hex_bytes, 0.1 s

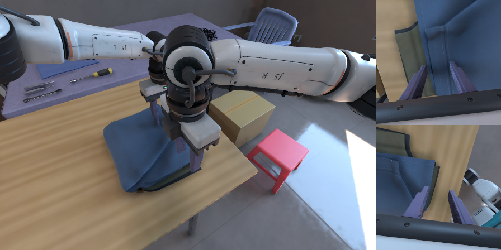R 0 360 203, 0 100 0, 55 0 -83, 50. L -84 439 411, -4 100 -3, -83 -5 -55, 57. Base. Head 3 49. Camera 496, 0 76 65, 100 0 0

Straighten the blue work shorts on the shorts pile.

8008008008008008009B97FB80680D7E77F68028EE800800800800800
